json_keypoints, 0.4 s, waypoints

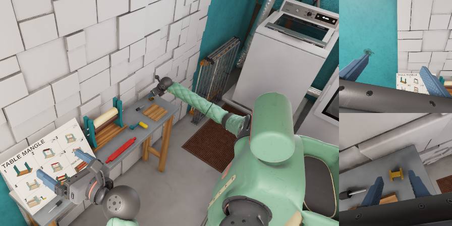R 731 -836 840, 48 -25 -84, -45 -89 0, 53. L 611 307 1481, 96 -26 -7, -27 -93 -25, 110. Base. Camera 270 654 2090, 16 -73 -67, -94 -31 11
{"right": {"points": [673.8, -806.5, 941.5, 748.0, -803.2, 840.4, 714.8, -868.7, 840.5]}, "left": {"points": [495.8, 338.9, 1489.9, 593.5, 246.9, 1464.9, 629.0, 367.7, 1497.5]}, "base": [0.0, 0.0, 0.000]}

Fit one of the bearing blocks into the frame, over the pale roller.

{"right": {"points": [682.7, -811.6, 906.7, 757.5, -807.9, 806.0, 724.3, -873.4, 805.7]}, "left": {"points": [495.7, 338.7, 1489.8, 593.5, 246.7, 1465.0, 628.9, 367.5, 1497.6]}}
